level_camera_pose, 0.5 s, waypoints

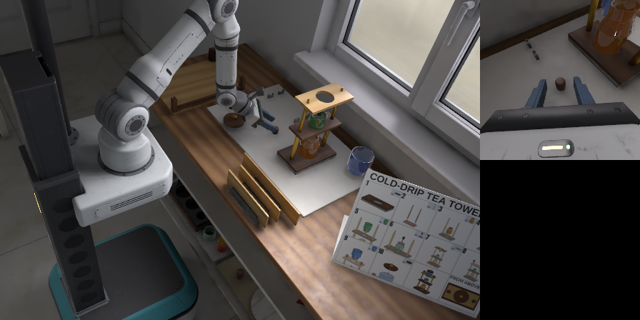R 243 1070 1239, 81 58 8, 10 0 -100, 48. Base. Camera 1884, 8 71 69, 99 -11 0
R561767560581558508510500400048 B500500500

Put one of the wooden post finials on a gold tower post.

R564774560582557509510501401048
